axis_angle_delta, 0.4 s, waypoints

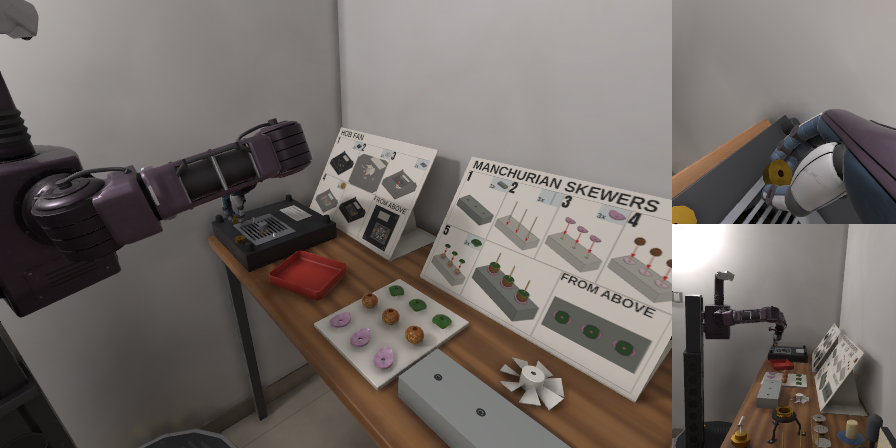R 465 56 88, 0 0 -100, 4 100 0, 20, tips 12 22 104, 20 55 105, 5 55 105, -8 36 47, -18 35 43. Base. Camera -71 -706 491, 71 55 -44, 59 -81 -5

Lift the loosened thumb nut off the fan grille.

position: -2.6 -0.2 -1.6; rotation: 0.01 0.02 -1.00 13.7; gripper: 0.6; thumb: 0.0 1.2 -0.3; index: -0.1 -0.6 -0.2; middle: 0.0 -0.6 -0.2; ring: 0.0 -0.1 0.1; little: 0.0 0.0 0.0
